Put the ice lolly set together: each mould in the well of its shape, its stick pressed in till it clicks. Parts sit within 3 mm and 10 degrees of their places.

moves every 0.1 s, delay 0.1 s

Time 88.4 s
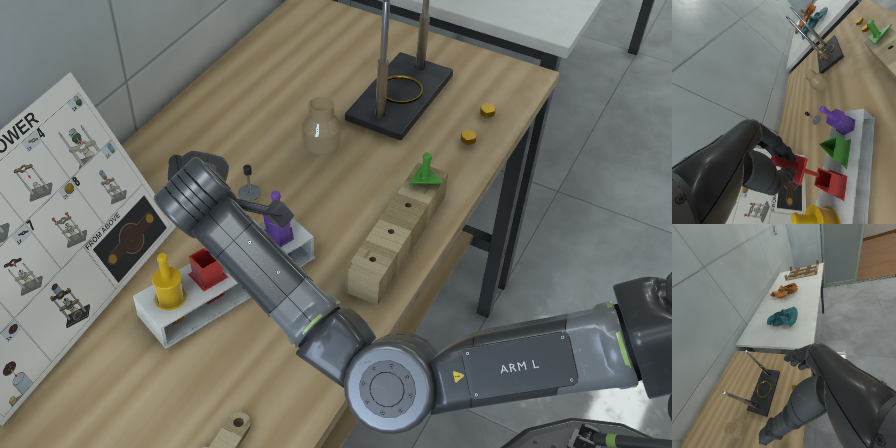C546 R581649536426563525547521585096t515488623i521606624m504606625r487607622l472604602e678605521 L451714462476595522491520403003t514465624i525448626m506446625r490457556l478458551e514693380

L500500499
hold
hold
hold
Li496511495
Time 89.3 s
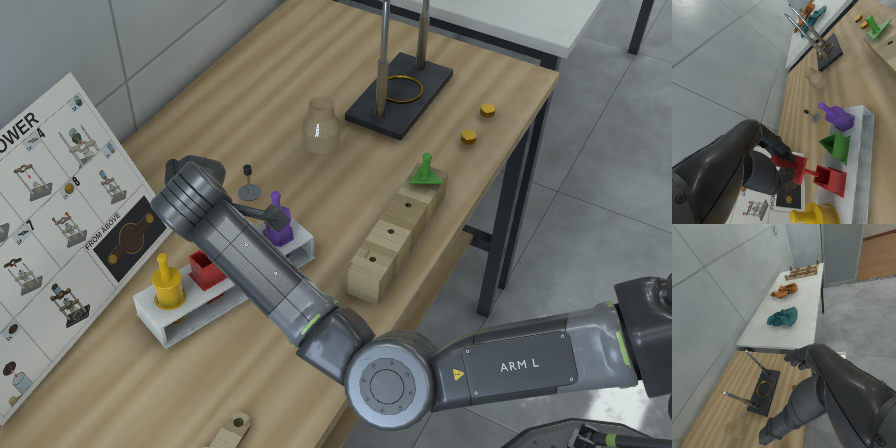C546 R581649536426563525547521585096t515488623i521606624m504606625r487607622l472604602e678605521 L451714462476594522491520403004t514465624i524447626m506446625r490457556l478458551e514694380

L501498499
hold
L501498499
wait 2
L501505499500501500500
L501512499500502500500
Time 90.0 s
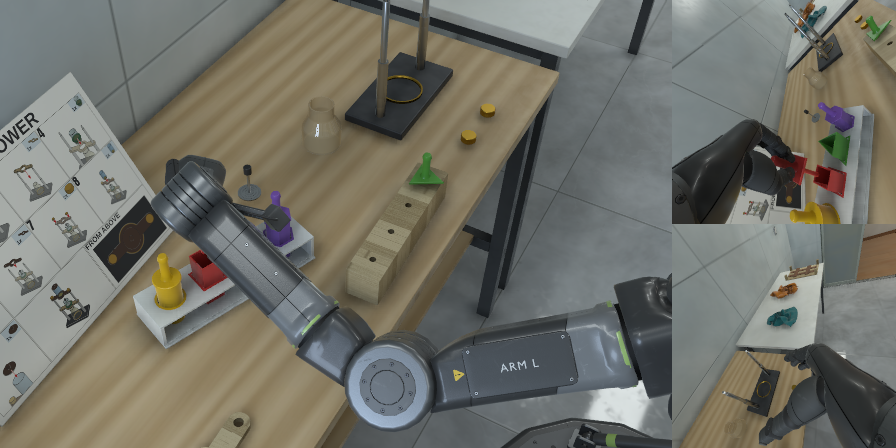C546 R581649536426563525547522585096t515488623i521606624m504606625r487607622l472604602e678605521 L451715461476594522490520403004t514465624i524447626m506446625r490457556l478458551e514694380

L501521499500502500500
L500525499
L500526499
L500525499
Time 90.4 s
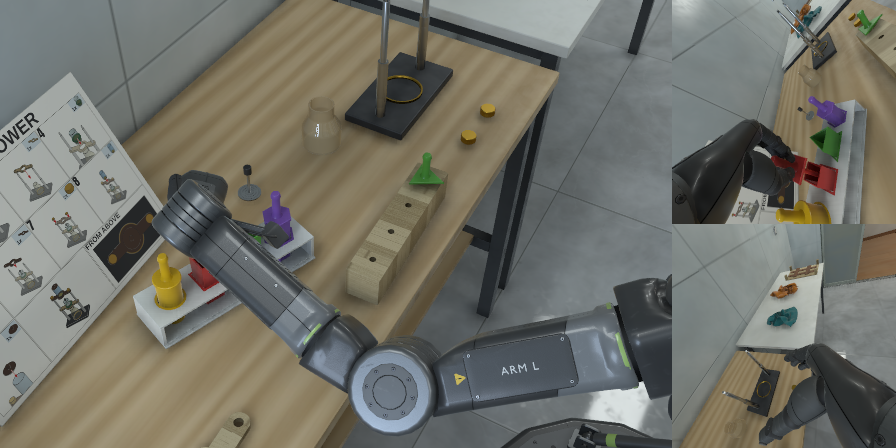C546 R581649536426563525547521585096t515488623i521606624m504606625r487607622l472604602e678605521 L451724461476595522489520403004t514465624i524447626m506446625r490457556l478458551e515697380

L501519500
L501514500
L501509500
L500509499
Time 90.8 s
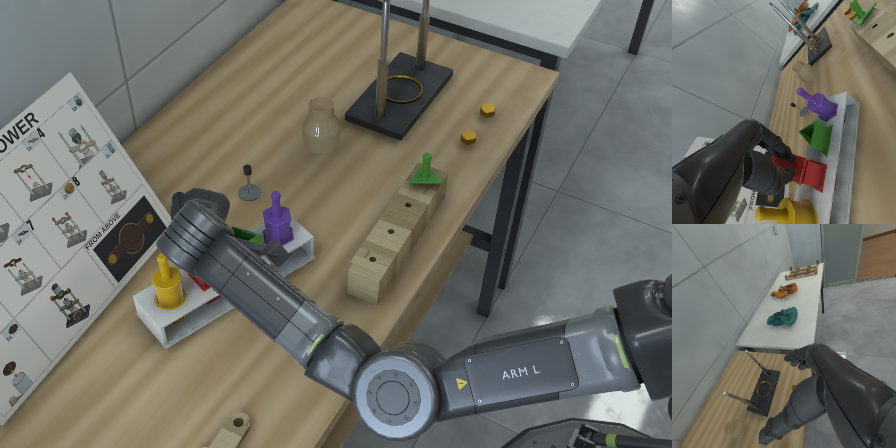C546 R581649536426563525547521585096t515488623i521606624m504606625r487607622l472604602e678605521 L451730461476594522489520403004t514465624i524447626m506446625r490457556l478458551e516700381

L501509499
L501511499
hold
hold
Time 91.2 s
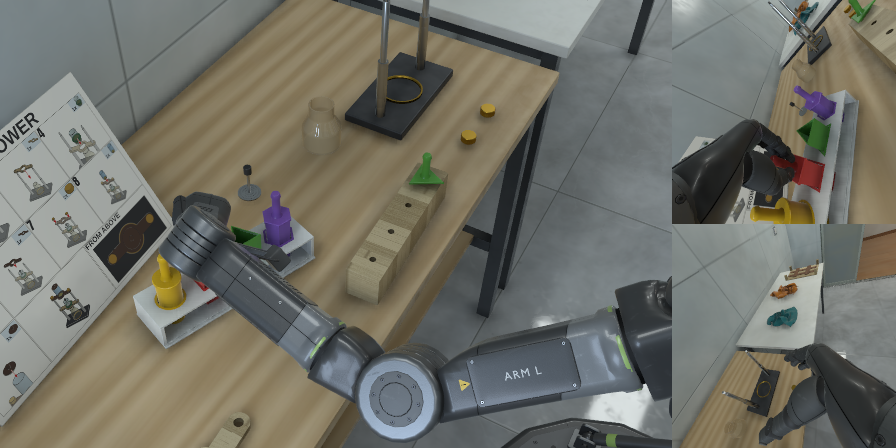C546 R581649536426562525547522586096t515488623i521606624m504606625r487607622l472604602e678605521 L451731461475594523489521403003t514465624i523447626m506446625r490457556l478458551e517701381

hold
L500502499
L500496499
L500490499
L500486499
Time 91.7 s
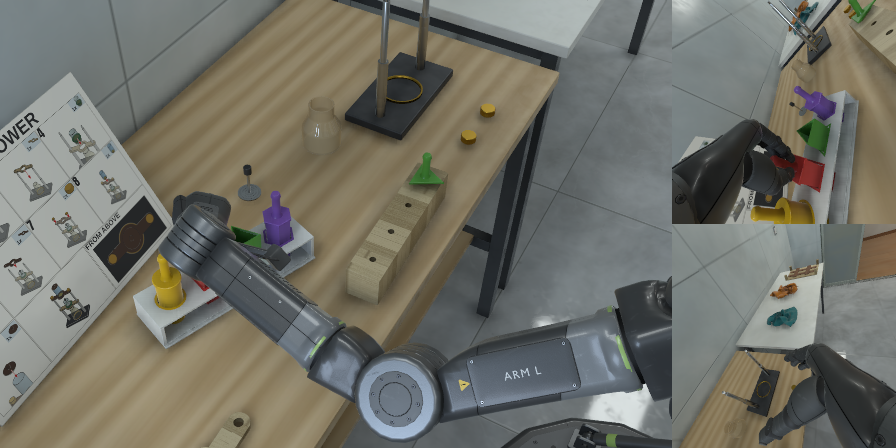C546 R581649536426563525547521585096t515488623i521606624m504606625r487607622l472604602e678606521 L451731461476594522489520403003t514465624i523447626m506446625r490457556l478458551e516700381

hold
L501493499
hold
hold
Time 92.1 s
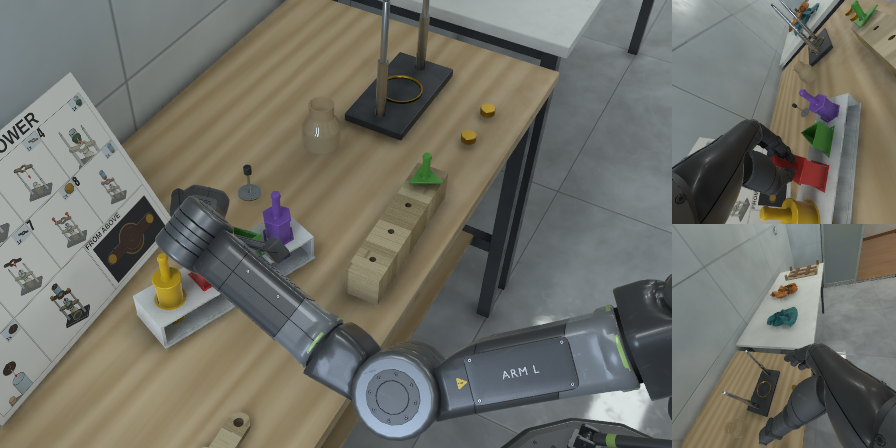C546 R581649536426563525547521585096t515488623i521606624m504606625r487607622l472604602e678605521 L451727461476595522489520403003t514465624i523447626m506446625r490457556l478458551e516699381

hold
L500503500
L501507500
L501509500
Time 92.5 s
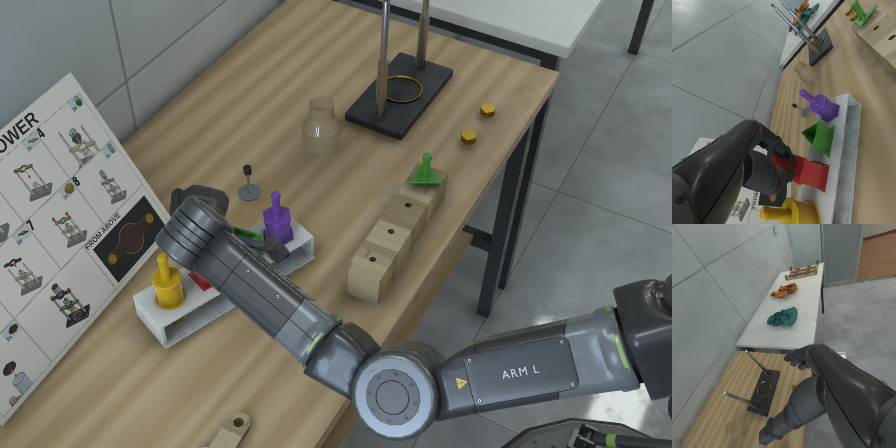C546 R581649536426563525547521585096t515488623i521606624m504606625r487607622l472604602e678605521 L451729461476595522489520403003t514465624i523447626m506446625r490457556l478458551e516700381

L501507500
L500504499
hold
hold
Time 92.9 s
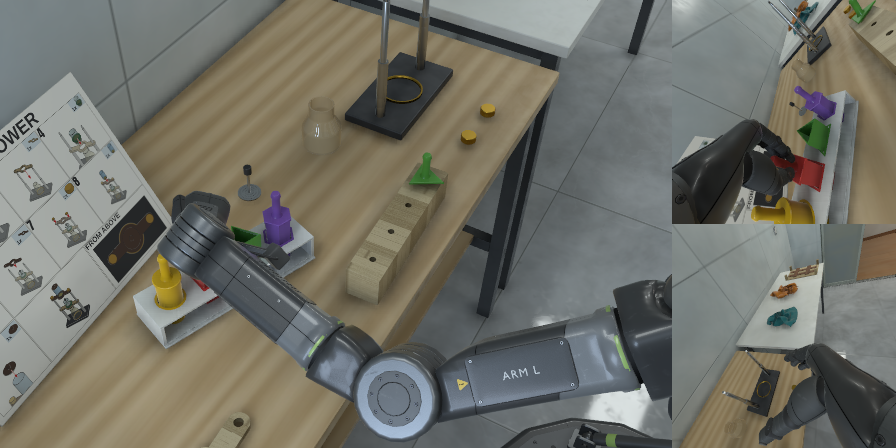C546 R581649536426563525547522585096t515488623i521606624m504606625r487607622l472604602e678605521 L451731461476594522489520403003t514465624i523447626m506446625r490457556l478458551e517700381

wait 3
L501501500
hold
hold
L500501499t501491497i499506498m500503498
L500502499t501500500i500500501m500501500
Lt500501500i500499500m500499500
Lt500502500i499499500m500499500
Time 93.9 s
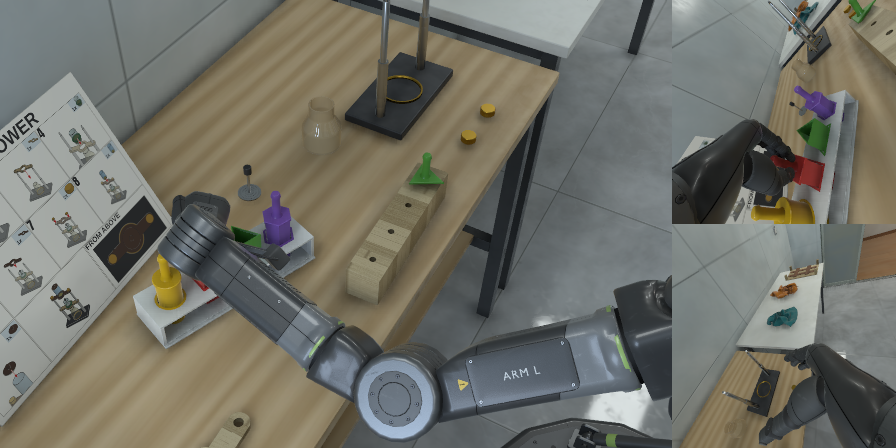C546 R581649536426563525547522585096t515488623i521606624m504606625r487607622l472604602e678605521 L451731461476594523489520403006t514466624i524446627m506445626r490457556l478458551e517700381

Lt500502500i500496500m500498500
L501500499t500503500i500497500m500497500
L501494500t501508500i501488499m500490500r500501504l500501503
L501488499t501515500i500485500m500486500
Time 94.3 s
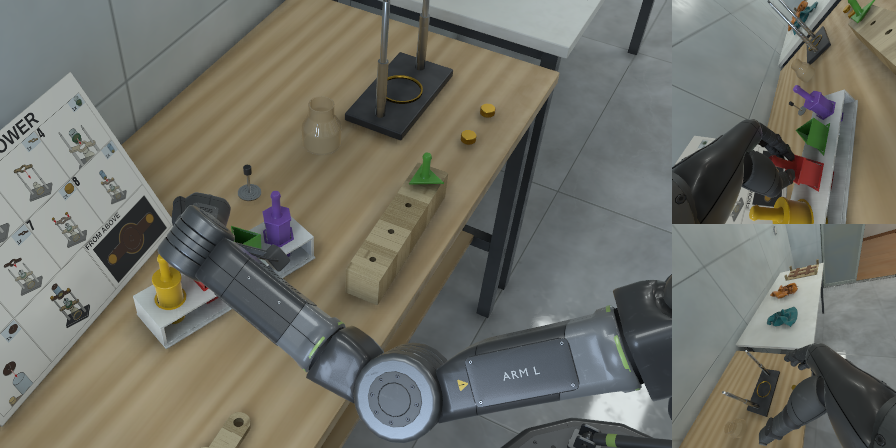C546 R581649536426563525547521585096t515488623i521606624m504606625r487607622l472604602e678605521 L451731461476595522489520403014t514470624i524441626m506441625r490457556l478458551e517701381

L500483500t501510500i500488499m500489500r500502507l501502506
L501481500t500503500l500501503
L504477502t500498500r500500503l500500503
L509472505500501501500r500500502l500500502
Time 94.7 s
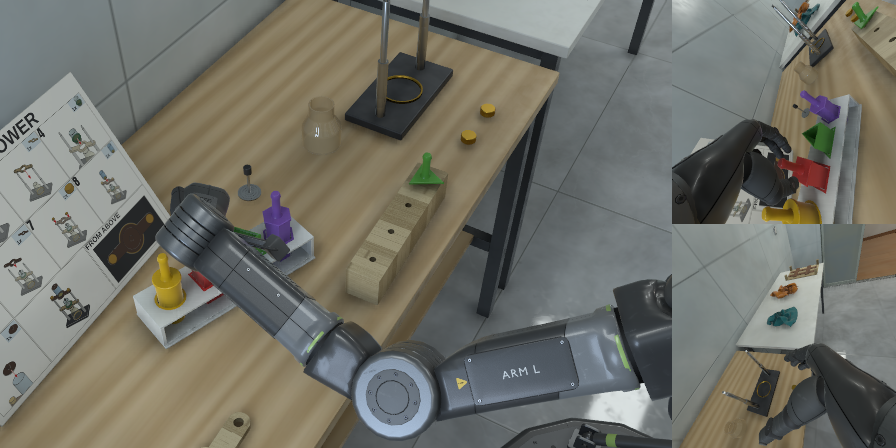C546 R581649536426563525547521585096t515488623i521606624m504606625r487607622l472604602e678605521 L451725461476594522489520403033t515478624i524430625m506430625r490459563l478460556e516698380

L522472512501502502500r500500502
L534475519502502504500e502505490
L545481525503502504500r500500502l501500501e504510490
L549483528503503504500r500501501
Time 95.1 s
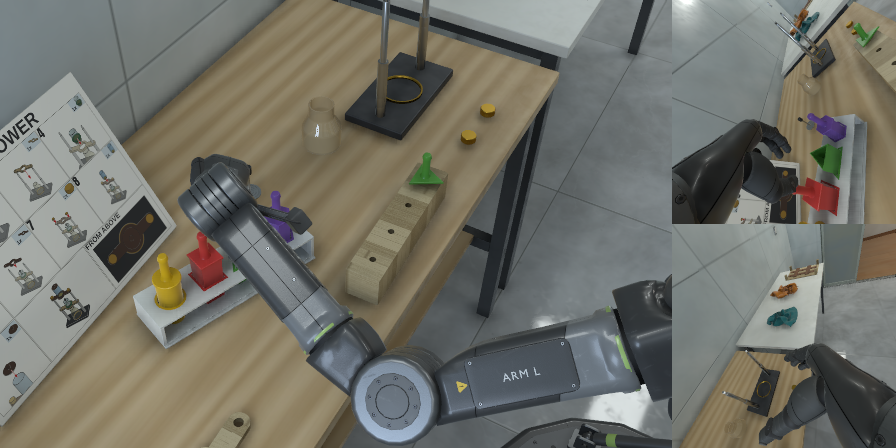C546 R581649536426563525547521585096t515488623i521606624m504606625r487607622l472604602e678606521 L462715468472593525486521403033t515477624i524430625m506430625r490459565l478460558e516699377

L551487529503503503500
L551490529503503503500l500501501
L551493530502503502500
L551495530502504501500
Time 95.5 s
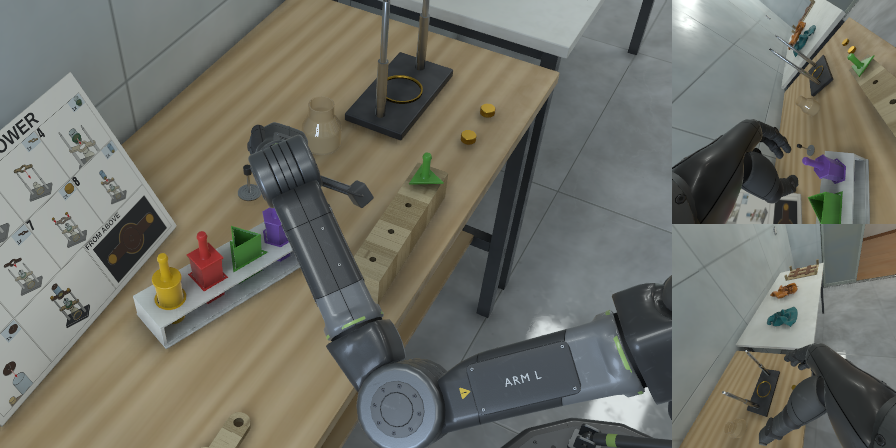C546 R581649536426563525547522585096t515488623i521606624m504606625r487607622l472604602e678606521 L481711479470591529481524405033t515477624i524430625m506430625r490460566l479461559e518704379

L552497530501504500500
L551499530501503499500
L551501530500503499500
L551502530500503499500
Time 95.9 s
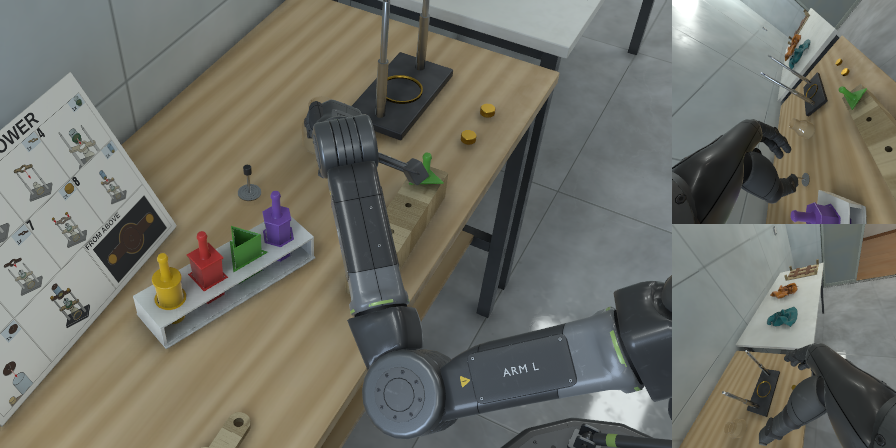C546 R581649536426563525547522585096t515488623i521606624m504606625r487607622l472604602e678606521 L500711491471591531477525406033t515477624i524430625m506430625r490460566l479461559e520707386

L550504529499503500500
L551507529499503500500
L550510529498503500500
L549512529498503499500
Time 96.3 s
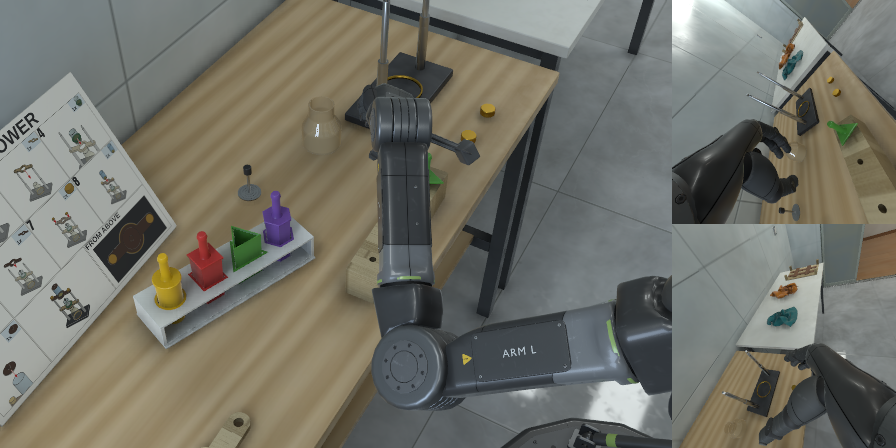C546 R581649536426563525547522585096t515488623i521606624m504606625r487607622l472604602e678606521 L520714502473591530474523406033t515477624i524430625m506430625r490460566l479461559e524710396

L546515527498503499500
L541519524
L527523516499501500500
L515524508
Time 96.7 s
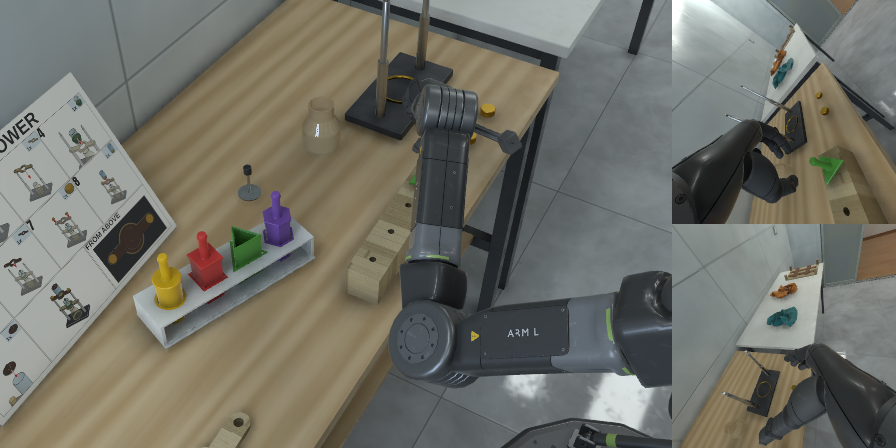C546 R581649536426563525547522585096t515488623i521606624m504606625r487607622l472604602e678605521 L535721511474592529471521407033t515477624i524429625m506430625r490460566l479461559e530713405

L504517501
hold
L499501499
hold
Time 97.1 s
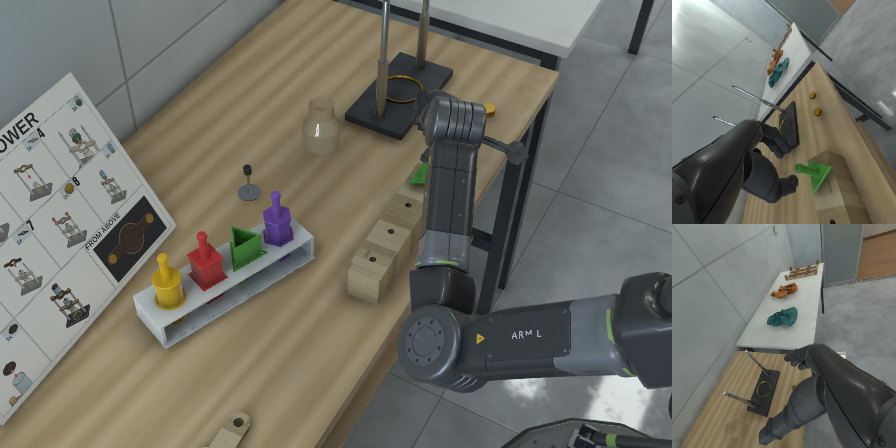C546 R581649536426563525547522585096t515488623i521606624m504606625r487607622l472604602e678605521 L536725512474592529471521407033t515477624i524429625m506430625r490460566l479461559e532715405

hold
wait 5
L499498499
hold
hold
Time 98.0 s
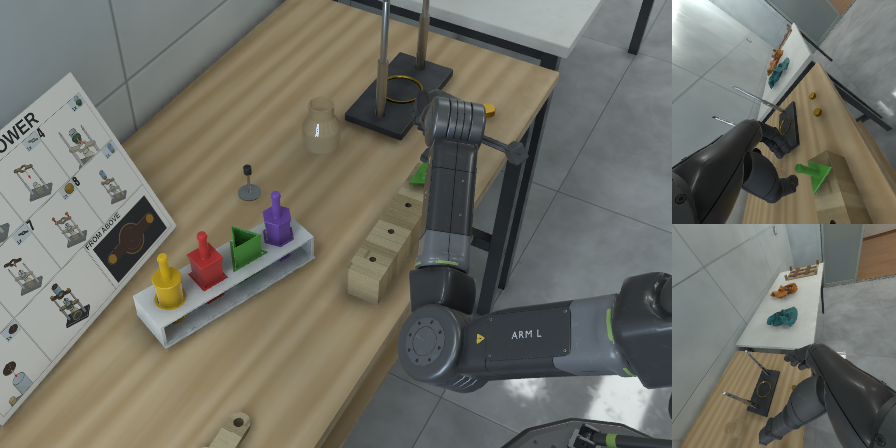C546 R581649536426562525547522585096t515488623i521606624m504606625r487607622l472604602e678606521 L536725512474592529471521407033t515477624i524429625m506430625r490460566l479461559e532715405

hold
L499507499
L498515499
L499522499500501500500
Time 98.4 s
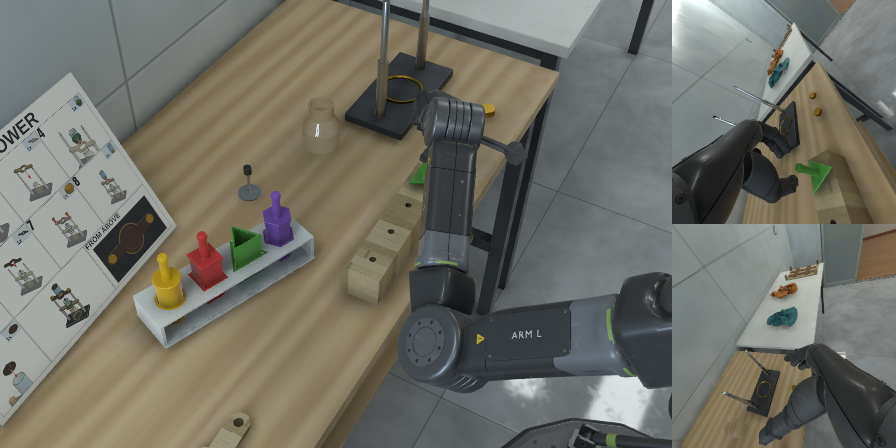C546 R581649536426562525547522585096t515488623i521606624m504606625r487607622l472604602e678606521 L536728512474592529471521407033t515477624i524429625m506430625r490460566l479461559e532716404

L499523499
L500522499
L499517499
L500510498
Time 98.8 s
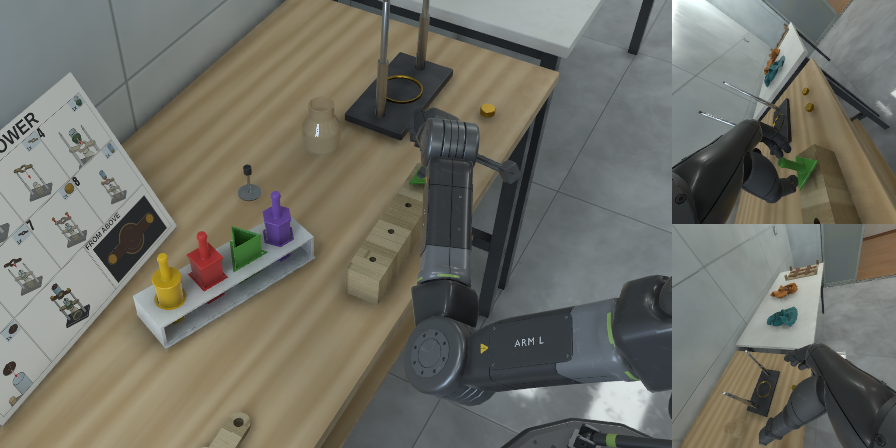C546 R581649536426563525547522585096t515488623i521606624m504606625r487607622l472604602e678606521 L536736512474592529470521407033t515477624i524429625m506430625r490460566l479461559e534719402

hold
L500500499
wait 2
L500500499t500495500i500505500m501505500
L500501499
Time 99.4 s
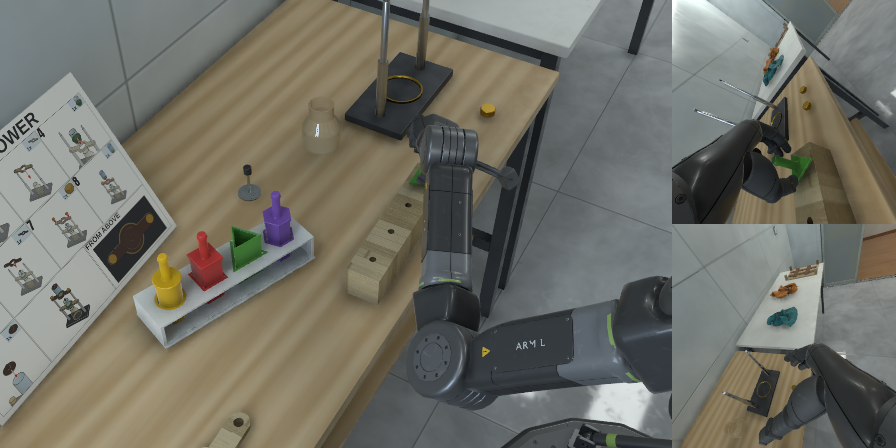C546 R581649536426562525547522585096t515488623i521606624m504606625r487607622l472604602e678606521 L536737512474592529470521407032t515477624i524430625m506430625r490460566l479461559e534720402

Lt500495500i500505500m500505500
Lt500496500i500505500m500506500
Lt500496500i500505500m500506500
Lt500496500i500505500m500506500
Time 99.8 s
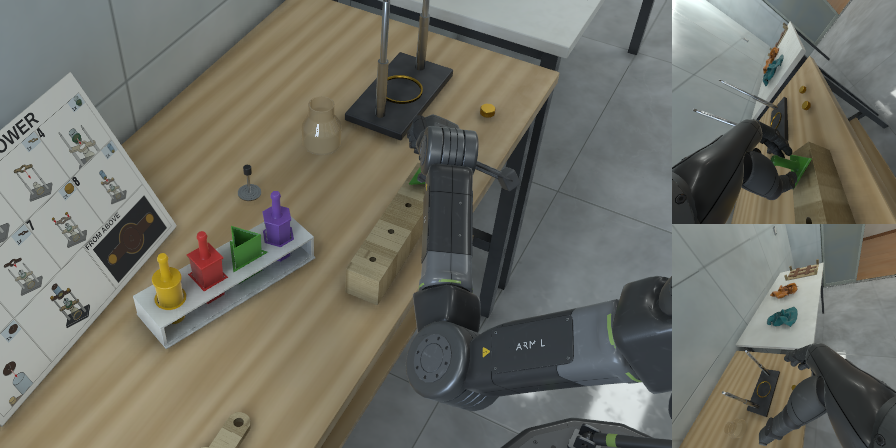C546 R581649536426562525547522585096t515488623i521606624m504606625r487607622l472604602e678606521 L536737512474592529470521407020t515471624i524436625m506437626r490460566l479461559e534720402

Lt500496500i500505500m500506500
Lt500496500i500505500m500506500
Lt500496500i500505500m500506500
L500498499t500496500i500505500m500506500
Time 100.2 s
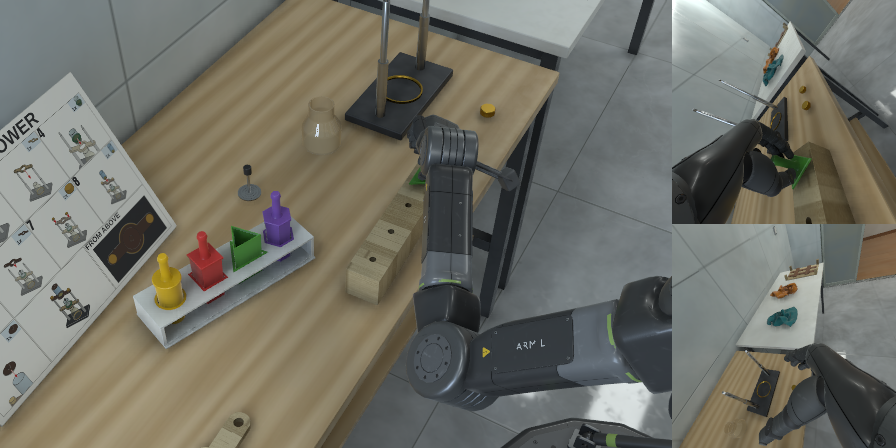C546 R581649536426562525547522585096t515488623i521606624m504606625r487607622l472604602e678606521 L536737512474592529470521407009t515467624i524442626m507444626r490460566l479461559e534720402

L500494499t500499500i500503500m500502499
L499490499t501493498i499503499m499503498l500500499
L499484500t501485495i498505497m499505496r500500497l501500497
L499481500t502481493i498507497m499508496
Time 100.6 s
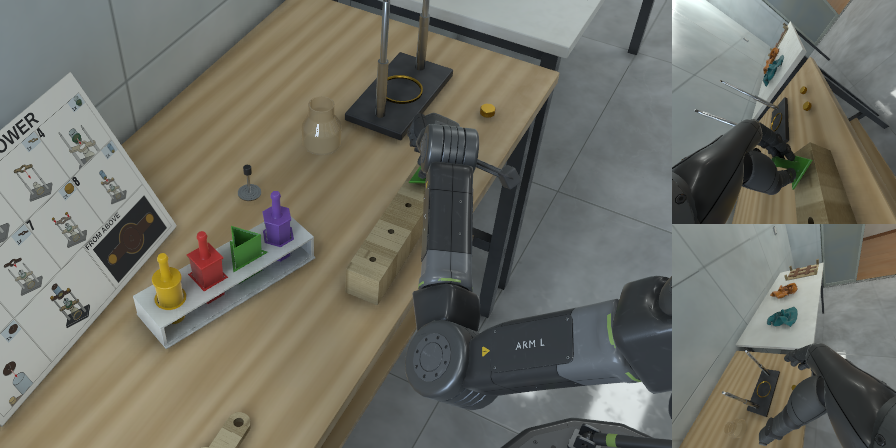C546 R581649536426562525547522585096t515488623i521606624m504606625r487607622l472604602e678606521 L536735512474592529470521407006t515466625i524444626m506446626r490460566l478461559e534719402

L500475499i498508497r500500497
L500471499i498510496m500508496r500500497l501499497
L500469499
L500474499m500507497r500500497
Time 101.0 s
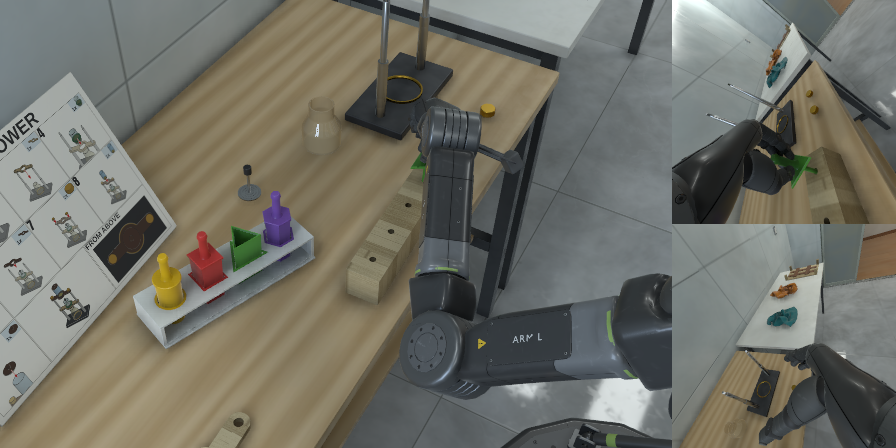C546 R581649536426562525547522585096t515488623i521606624m504606625r487607622l472604602e678606521 L535726512474592529470521407003t515464624i524443626m506448625r490460562l479461555e531715405

L500484499r500500497l500500498
hold
hold
Lm499506497r500499498l500499498
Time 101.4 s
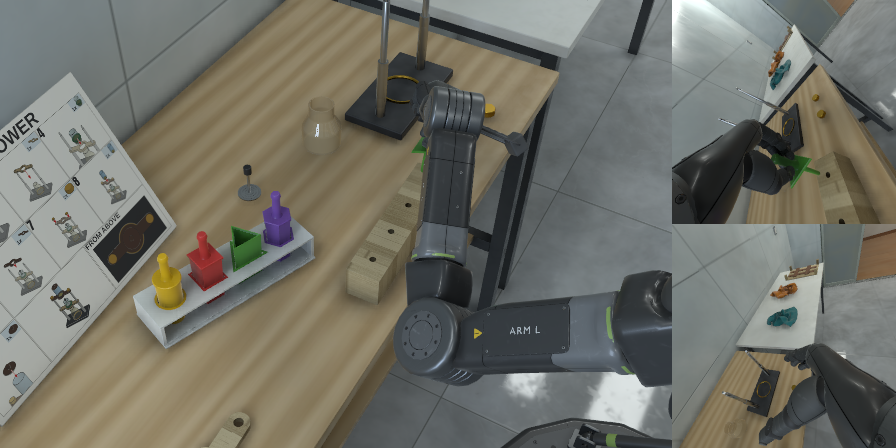C546 R581649536426562525547522585096t515488623i521606624m504606625r487607622l472604602e678606521 L536721512474592529471521407003t515464624i524444625m507448625r490460559l479460553e530713406

hold
L495495497501499500500
L486487492501496500500r499499499l500499499
L475477485502494500500
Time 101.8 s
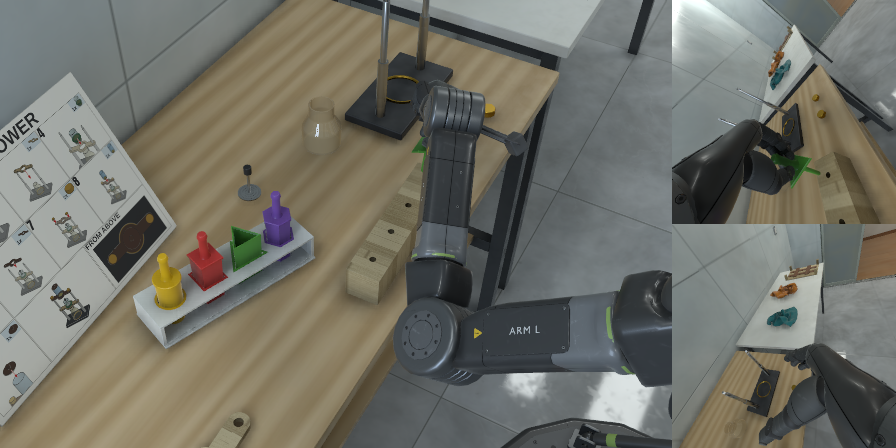C546 R581649536426563525547522585096t515488623i521606624m504606625r487607622l472604602e678606521 L535720512474592529471522407002t515464624i524444625m506448625r491459557l479459551e530713405

L467469480502492500500
L460466476502490499500i497511496m500505497r500498499
L457464475502489499500
L456467474502489499500
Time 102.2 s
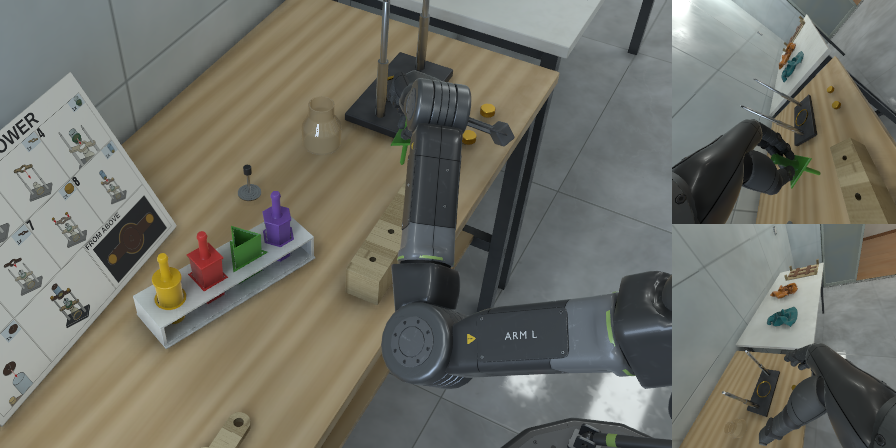C546 R581649536426562525547522586096t515488623i521606624m504606625r487607622l472604602e678605521 L522709504471591529482524405002t515464624i524443625m506448625r490458556l478458551e524708400

L454469473502489500500
L452475472502489500500
L450479472502489500500
L449485471501489500500
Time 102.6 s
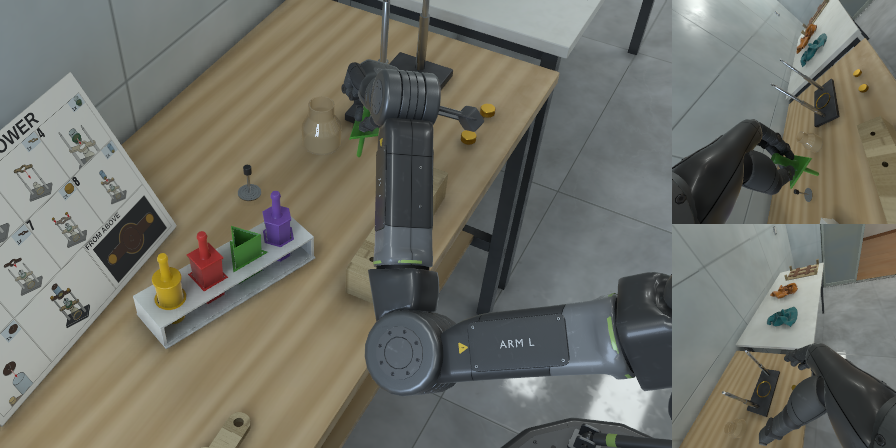C546 R581649536426563525547522585096t515488623i521606624m504606625r487607622l472604602e678606521 L504698495468591527495527404002t515463624i524443626m506449624r490457556l478458551e519703393

L448490470501488500500
L447494469501488500500
L447497469500489500500
L448502470500489500500
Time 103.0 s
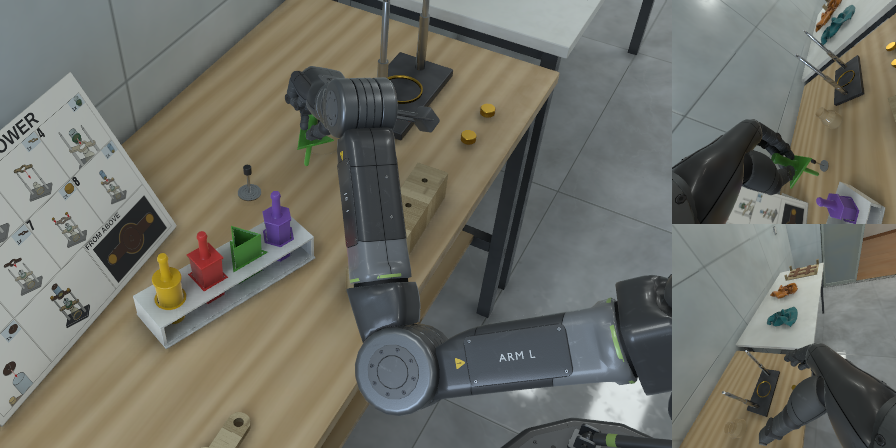C546 R581649536426563525547522585096t515488623i521606624m504606625r487607622l472604602e678606521 L485695484465591523510528405002t515463624i524443626m506449624r490457556l478458551e517700386

L450509472499488498500
L457522476497487496500t501485495i497512495m499504498
L468536484495487494500
L481543491495489493500
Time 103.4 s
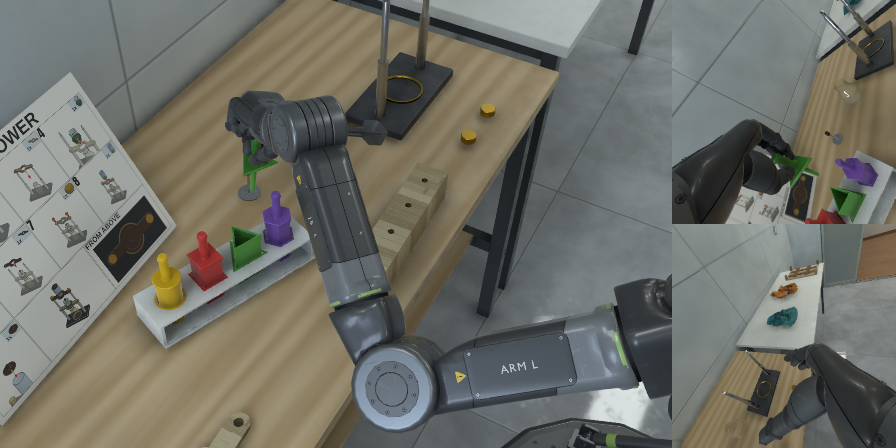C546 R581649536426563525547522586096t515488623i521606624m504606625r487607622l472604602e678606521 L467700474465592515526525407002t515463624i524443626m506449624r490457556l478458551e516700382

L491540495496493495500
L496526497498496497500
L500513499
hold
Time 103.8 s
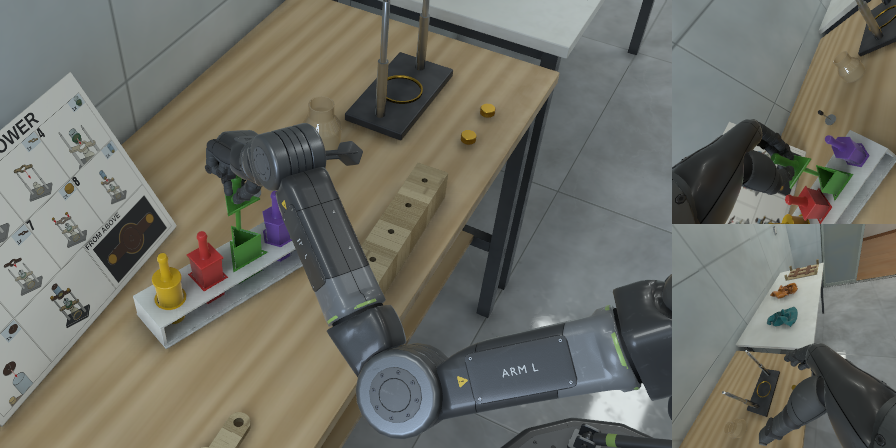C546 R581649536426563525547522585096t515488623i521606624m504606625r487607622l472604602e678606521 L463714472470595508535519408002t515463624i523443626m506449624r490457556l478458551e518703383

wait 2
L500499499
hold
Lm500503499
hold
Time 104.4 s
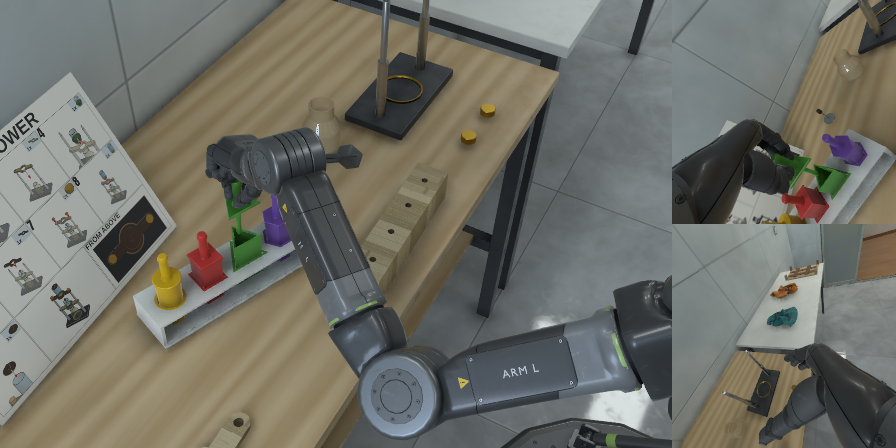C546 R581649536426563525547522585096t515488623i521606624m504606625r487607622l472604602e678606521 L463714472470595508535519408002t515463624i523443626m506448625r490457556l478458551e518703383

hold
L500500499501502498500
L500502499501504497500
L499506498501504497500
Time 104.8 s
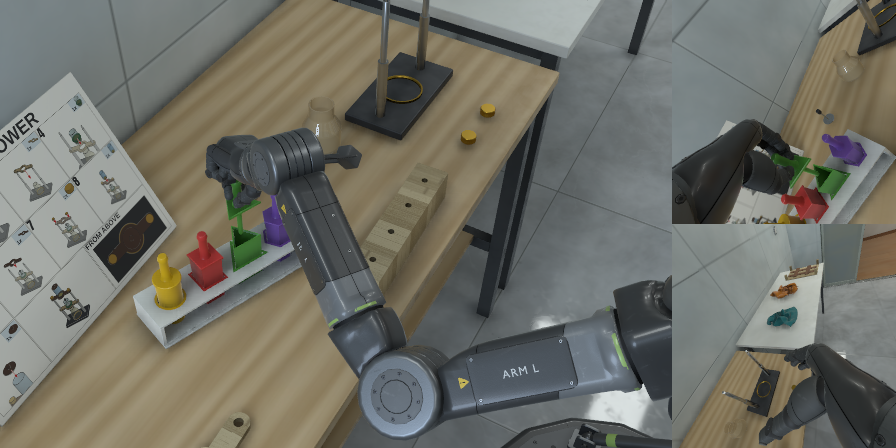C546 R581649536426563525547522585096t515488623i521606624m504606625r487607622l472604602e678606521 L463715472472596509534519408002t515463624i523443626m506448625r490457556l478458551e518703382

L500511499
L500519499
L501524499
L500526499
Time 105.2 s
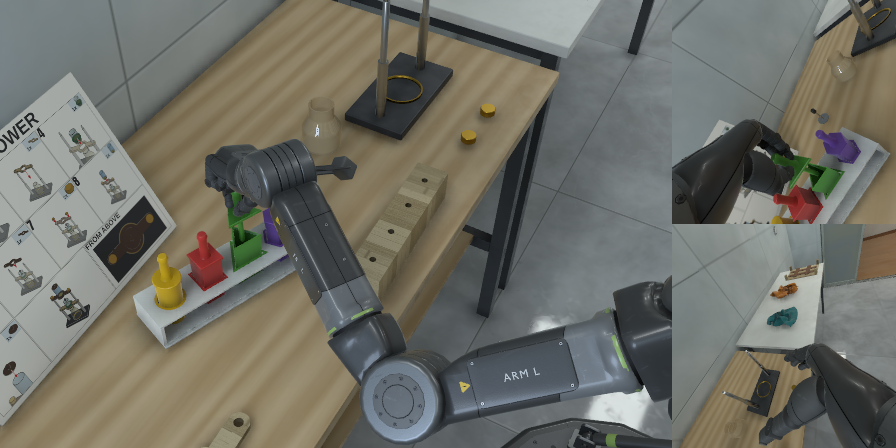C546 R581649536426563525547522585096t515488623i521606624m504606625r487607622l472604602e678606521 L463721471474596510532519407002t515463624i523443626m506448625r490457556l478458551e519706382

L500524499
L500519500
L501514500
L501510500
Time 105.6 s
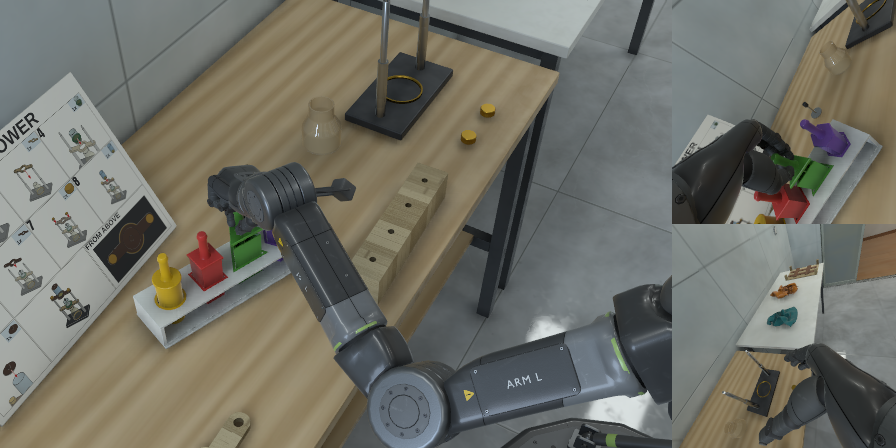C546 R581649536426563525547522585096t515488623i521606624m504606625r487607622l472604602e678606521 L463729472474596510532519407002t515463624i523443626m506448625r490457556l478458551e521709381

L501510499
L500510499
L500511499
L500511499
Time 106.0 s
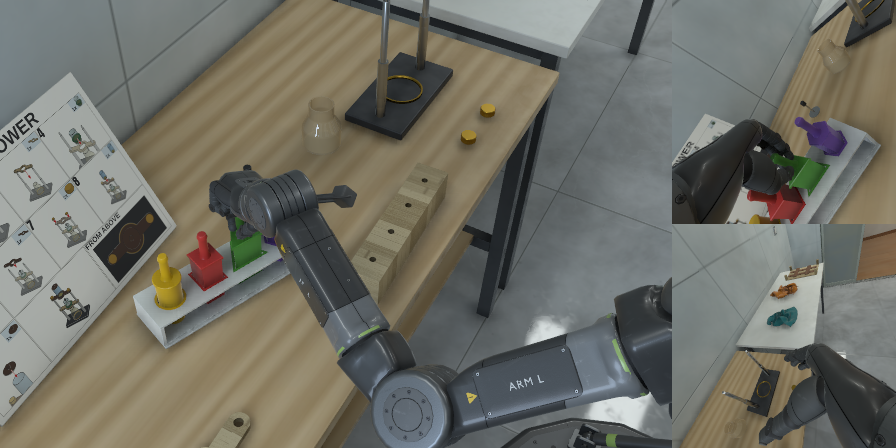C546 R581649536426562525547522585096t515488623i521606624m504606625r487607622l472604602e678606521 L463731472473596511532520407002t514463624i523443625m506449625r490457556l478458551e522710381

hold
Lt502486495i498513495
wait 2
L499502499
L500495499
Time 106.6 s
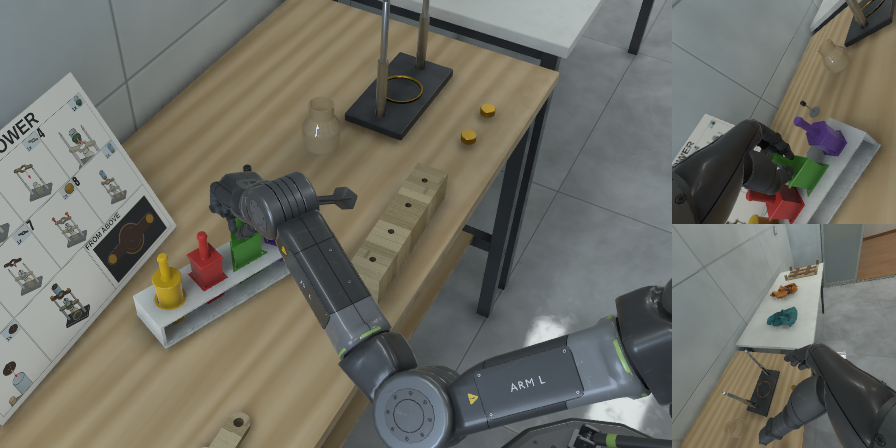C546 R581649536426562525547522586096t515488623i521606624m504606625r487607622l472604602e678606521 L463731472473596511532520407002t514463623i524443625m505449625r490457556l478458551e522710381

L500490499
L500487499
L500488498
hold
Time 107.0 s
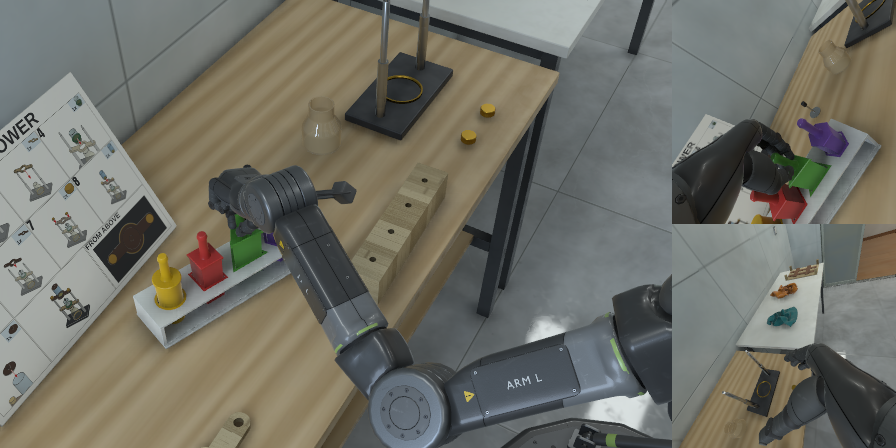C546 R581649536426563525547522585096t515488623i521606624m504606625r487607622l472604602e678606521 L463728472474596510532519407002t514463623i524443625m506448625r490457556l478458551e521709381

hold
hold
hold
L500503499
L501507499
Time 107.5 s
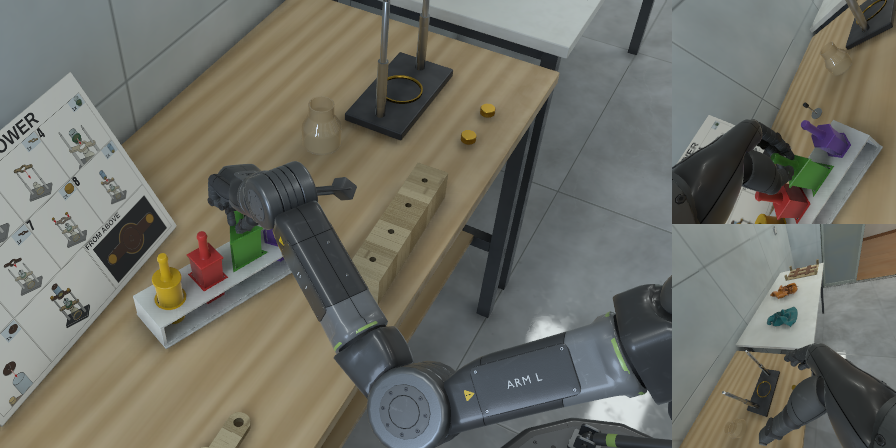C546 R581649536426563525547522585096t515488623i521606624m504606625r487607622l472604602e678606521 L463727471474596510532519407002t514463623i524443625m506448625r490457556l478458551e521709381

L501510499
L500508500
L500505500i497514494
hold
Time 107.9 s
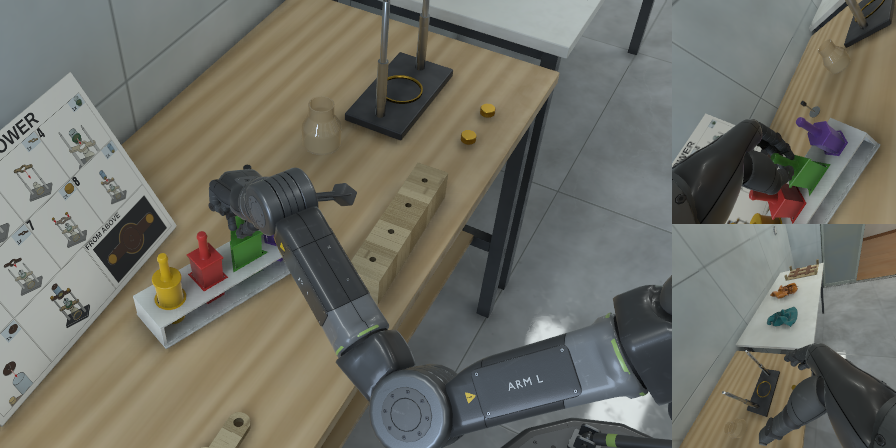C546 R581649536426563525547522585096t515488623i521606624m504606625r487607622l472604602e678606521 L463731471474596510532519407002t514463623i524443625m506448625r490457556l478458551e522710381

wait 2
Lt502489497i497510496m500502499
L500501499t501496499i499504499m500501500
Lt500501500i500499500m500499500
Lt500501500i500499500m500498500
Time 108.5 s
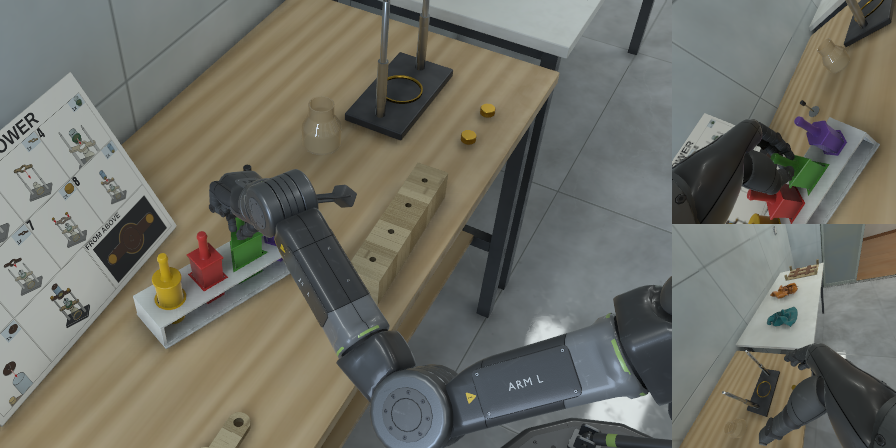C546 R581649536426562525547522585096t515488623i521606624m504606625r487607622l472604602e678606521 L463731471473596510532519407004t514464624i525442626m506448625r490457556l478458551e522710381

Lt500502500i500498500m500498500
L500500499t500502500i500498500m500497500
L500494499t500506500i500495500m500492500r500501501l500501501
L500488500t500511500i499489499m500482500r500503503
L500483500t501515500i499486499m500480500r500502506l500501504
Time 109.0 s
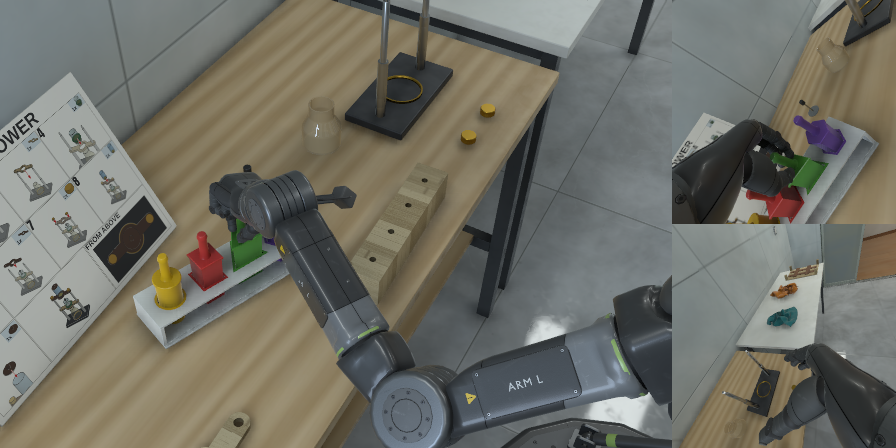C546 R581649536426563525547522585096t515488623i521606624m504606625r487607622l472604602e678606521 L463730471474596510532519407013t514468624i525438626m506442625r490458556l478459551e521709381

L501483499t501511500i499489500m501486500l500501504
L501479498r500500503l501501506
L502474494r500500502
L505468486r500500502l501501504
